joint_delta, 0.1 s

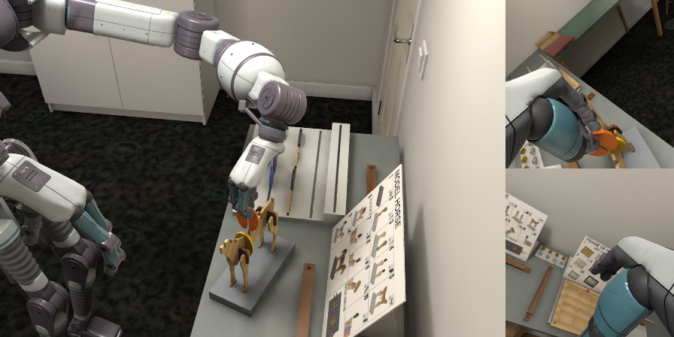R joints 79 78 -41 110 78 -86 28, 599 -478 533, 1 0 -100, 100 0 1, 119, tips 21 -14 152, 30 130 154, 6 130 155. L joints 83 22 -73 73 105 -73 -58, 730 -54 254, -1 -4 -100, 20 98 -4, 0, tips 21 -48 153, 33 -69 154, 10 -68 155. Torso joints 560. Base. Camera 1033 -919 1152, -24 72 -65, 95 30 -2

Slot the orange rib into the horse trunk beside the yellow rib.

R500500500501500499501500t500500500i500500500 L499501501501501500496500t504470487i497513494m498516492 B500500500
